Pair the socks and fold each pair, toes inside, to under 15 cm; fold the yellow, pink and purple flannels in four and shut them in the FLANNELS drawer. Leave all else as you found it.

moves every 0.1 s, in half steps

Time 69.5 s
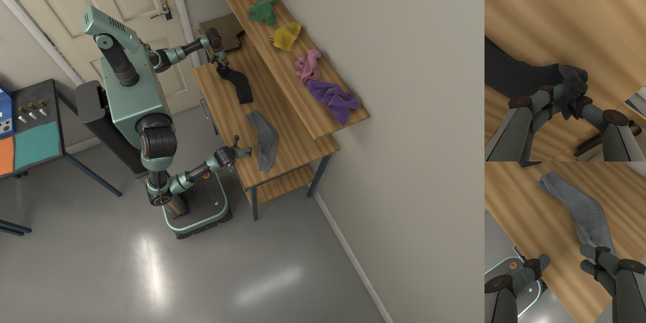C564 R482804414528579555595487471039t500471646i512527647m488528647e394774350 L451815566508599510419501558000t500510646i512495646m488494646e375762526

L527470465508516501500
L529474464509516504500
L529474464511516504500
L527476463509518504500
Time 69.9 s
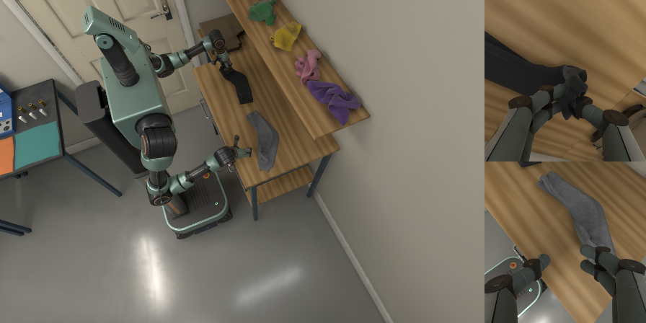C564 R482804414528579555595487471039t500471646i512527647m488528647e394774350 L457810559508598516426495567000t500510646i512495646m488495646e380766520

L527474465509518504500i500516492
L527474465509518504500
L525476465509516504500
L519482473507512503500
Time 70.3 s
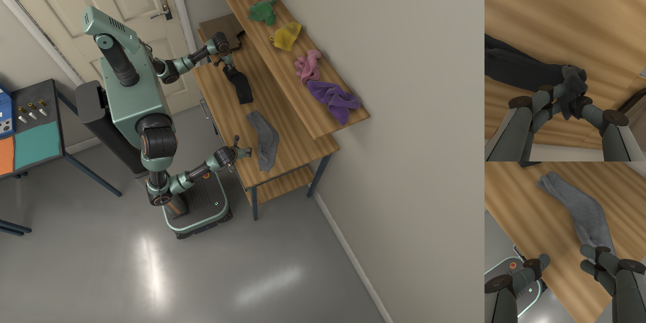C564 R482804414528579555595487471039t500471646i512527647m488528647e394774350 L463805552507597521436488576000t500510646i512495646m488495646e387769513

hold
L501496498
hold
hold
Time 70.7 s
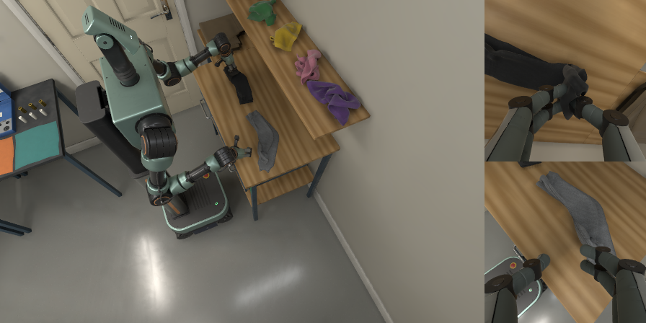C564 R482804414528579555595487471039t500471646i512527647m488528647e394774350 L464804551507597523437487577000t500510646i512495646m488495646e389770511

hold
hold
L497500497
hold
L498498499501500498500
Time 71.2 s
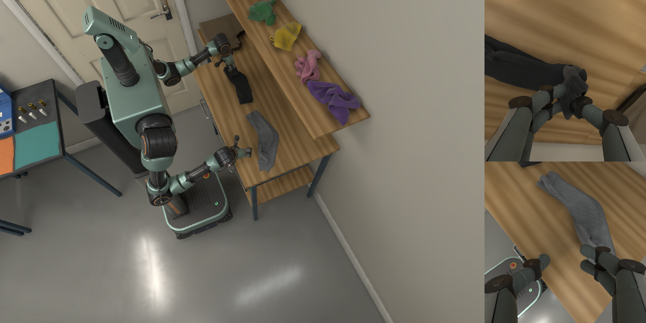C564 R482804414528579555595487471039t500471646i512527647m488528647e394774350 L464804551507597523437487577000t500510646i512495646m488495646e388770511

hold
L498498499
L502500494501502503500
L516508481508510507500
